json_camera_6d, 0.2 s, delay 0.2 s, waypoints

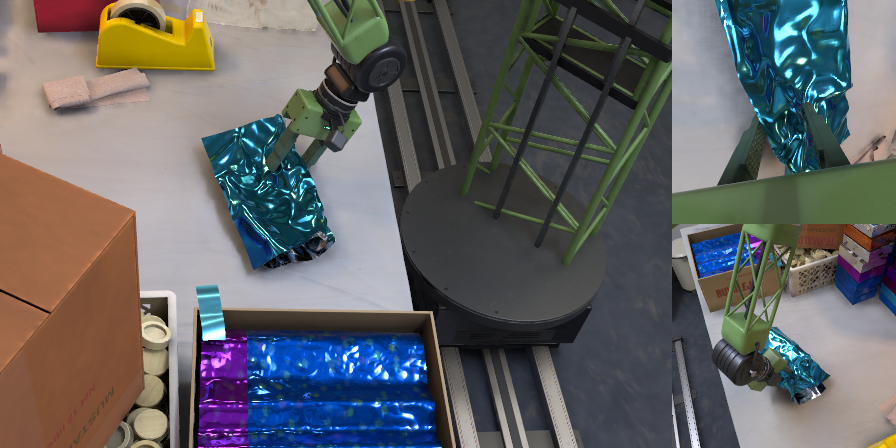R -83 -87 1476, -54 68 49, -75 -13 -65, 47. Base. Camera 1821, 13 -66 -74
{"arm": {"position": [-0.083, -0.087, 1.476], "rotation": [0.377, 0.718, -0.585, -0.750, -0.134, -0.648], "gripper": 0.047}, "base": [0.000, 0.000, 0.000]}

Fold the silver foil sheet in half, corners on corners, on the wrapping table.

{"arm": {"position": [-0.087, -0.082, 1.479], "rotation": [0.377, 0.718, -0.585, -0.765, -0.114, -0.633], "gripper": 0.044}, "base": [0.000, 0.000, 0.000]}
